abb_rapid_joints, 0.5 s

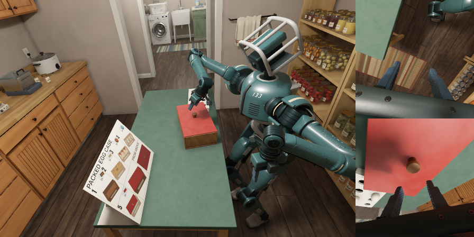R joints 122 42 -107 132 -87 101 -38, 362 -216 180, 26 -40 -88, 85 52 1, 49. L joints 122 93 -99 129 -77 108 -61, 290 381 179, 0 0 -100, -99 15 0, 60. Torso joints 373. Base. Camera 685 765 839, -17 -79 -58, -95 29 -10
T_ROB_R: MoveAbsJ [122.4,42.5,-107.1,132.0,-86.5,101.5,-37.6], vmax, fine, tool0;
T_ROB_R: g_MoveTo 48.9;
T_ROB_L: MoveAbsJ [121.8,92.9,-99.2,128.6,-76.5,108.5,-60.8], vmax, fine, tool0;
T_ROB_L: g_MoveTo 59.6;
Set_torso [373.3];
Set_base [0.0,0.0,0.0];

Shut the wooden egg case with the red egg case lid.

T_ROB_R: MoveAbsJ [133.3,64.5,-112.3,140.1,-88.1,105.8,-52.7], vmax, fine, tool0;
Set_base [0.0,0.1,0.0];
